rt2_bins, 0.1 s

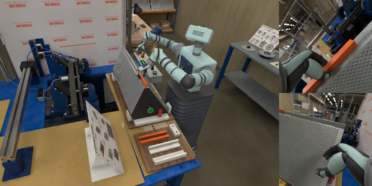R 319 -422 1155, 0 57 -82, 100 0 0, 40, tips 12 13 104, 17 65 105, 4 66 105. L 497 85 1244, 1 1 -100, -100 1 -1, 12, tips 13 -28 104, 18 -52 104, 4 -52 105. Base. Camera 903 1128 1984, -28 -73 -62, -95 32 5

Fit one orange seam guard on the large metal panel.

0 128 128 128 128 128 128 129 128 128 128 128 128 128 128 128 128 128 128 128 128 128 128 219 127 131 129 128 126 129 128 126 129 128 128 128
